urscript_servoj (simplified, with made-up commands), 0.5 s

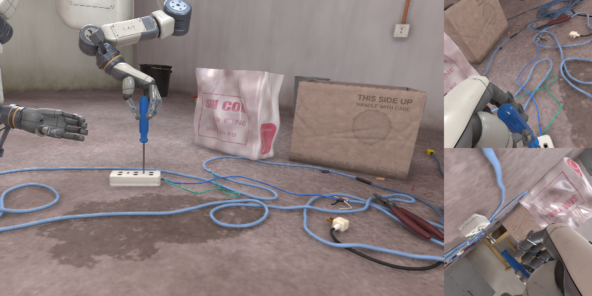R joints 26 20 -79 31 -5 66 -73, 391 -25 122, 74 67 3, -64 72 -28, 50, tips 15 14 124, 21 79 125, 4 79 125, -12 80 122, -27 82 109. L joints 50 19 -89 81 26 -109 166, 431 159 187, 28 11 -95, 7 -99 -10, 11, tips 16 -34 123, 21 -58 126, 6 -61 124, -13 -52 122, -28 -55 109. Torso joints 15. Camera 1246 157 329, -93 25 -26, 24 97 7
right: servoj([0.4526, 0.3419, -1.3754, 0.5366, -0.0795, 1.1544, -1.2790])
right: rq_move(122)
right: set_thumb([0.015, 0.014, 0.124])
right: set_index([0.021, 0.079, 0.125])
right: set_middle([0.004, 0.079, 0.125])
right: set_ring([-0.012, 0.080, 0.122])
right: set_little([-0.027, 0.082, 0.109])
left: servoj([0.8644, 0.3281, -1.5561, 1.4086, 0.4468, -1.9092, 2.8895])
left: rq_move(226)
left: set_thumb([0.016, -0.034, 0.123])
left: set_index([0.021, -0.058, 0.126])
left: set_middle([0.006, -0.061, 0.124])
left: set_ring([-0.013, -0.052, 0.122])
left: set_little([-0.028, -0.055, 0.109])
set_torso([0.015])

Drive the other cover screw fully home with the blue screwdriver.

right: servoj([0.4523, 0.3465, -1.3755, 0.5459, -0.0795, 1.1497, -1.2778])
right: rq_move(123)
right: set_thumb([0.015, 0.014, 0.125])
right: set_middle([0.004, 0.080, 0.125])
left: servoj([0.9860, 0.6775, -1.8821, 1.8233, 0.1454, -1.4474, 2.5398])
left: rq_move(254)
left: set_thumb([0.018, -0.062, 0.111])
left: set_index([0.020, -0.043, 0.120])
left: set_middle([0.005, -0.045, 0.116])
left: set_little([-0.028, -0.056, 0.109])
